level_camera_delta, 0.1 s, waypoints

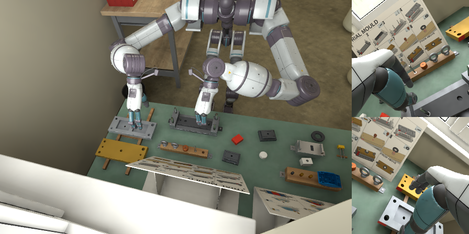R -254 783 568, 0 100 -1, -26 -1 -97, 110, tips 22 -8 153, 34 123 155, 9 123 155. L 34 806 534, -3 100 -6, 26 7 96, 5, tips 21 -40 153, 24 -76 155, 9 -54 93. Base. Camera 925, -9 82 57, 99 11 0

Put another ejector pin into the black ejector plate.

R500501500499500501499t500500500i500500500m500500500 L484498450500500501501t500500500i500500500m500501499 B500500500
